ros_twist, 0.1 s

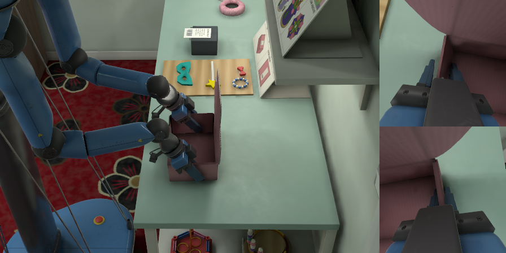R 536 -124 26, 54 -3 -84, 3 -100 5, 15. L 527 113 38, 56 11 -82, 6 -99 -9, 41. Base. Camera 581 -1297 1279, -4 75 -66, 100 3 -3

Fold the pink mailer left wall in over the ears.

right_twist: {linear: {x: 0.000, y: 0.000, z: 0.000}, angular: {x: 0.00, y: 0.00, z: 0.00}}
right_gripper: {position: 0.007}
left_twist: {linear: {x: 0.000, y: 0.000, z: 0.000}, angular: {x: 0.00, y: 0.00, z: 0.00}}
left_gripper: {position: 0.040}
cmd_vel: {linear: {x: 0.000, y: 0.000}, angular: {z: 0.00}}
